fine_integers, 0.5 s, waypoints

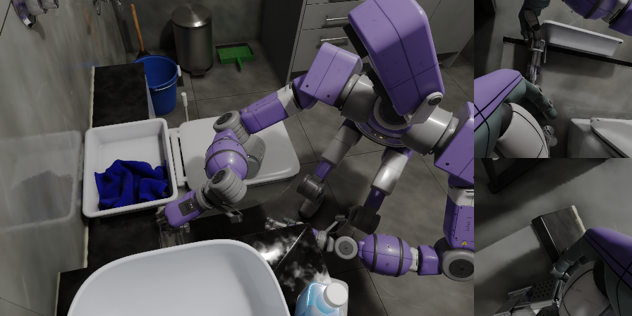R 640 -349 630, -5 -43 -90, 92 -37 13, 30, tips 15 24 124, 21 68 125, 4 69 125, -12 69 121. L 406 -134 486, -21 -82 -54, -73 50 -47, 58, tips 15 -10 125, 21 -84 125, 4 -84 126, -12 -84 122. Camera 871 -15 1466, -49 -31 -81, -58 82 4
64010,-34869,62962,23199,15121,-3967,2989,1519,2363,12411,2093,6849,12531,380,6855,12492,-1164,6870,12143,40620,-13438,48646,8325,-21971,10528,5848,1457,-1009,12471,2063,-8355,12515,369,-8359,12550,-1245,-8387,12177

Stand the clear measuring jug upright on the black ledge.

63843,-34733,62863,23186,15154,-4001,3183,1515,2252,12413,2076,6955,12532,391,6957,12493,-1137,7063,12146,40614,-13437,48642,8325,-21968,10526,5888,1446,-1049,12402,2041,-8292,12523,370,-8376,12553,-1239,-8326,12180
